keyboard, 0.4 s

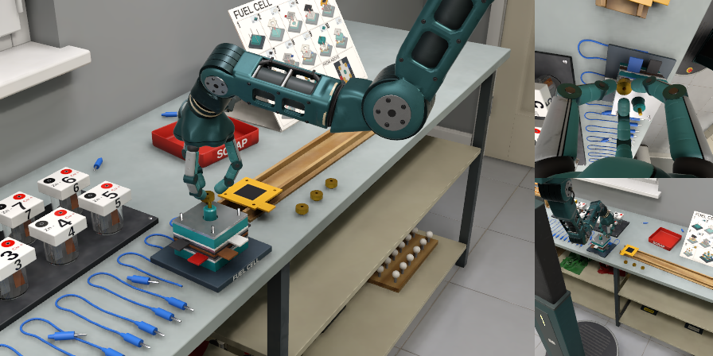R -104 630 1134, 0 100 0, 59 0 -80, 24, tips 0 -20 150, 18 10 151, -18 10 151. Base. Camera 744, 0 48 88, 100 0 0

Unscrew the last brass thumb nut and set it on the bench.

> r2 e41 z16 thumb 0 -4 2 index 2 1 1 middle -4 3 2
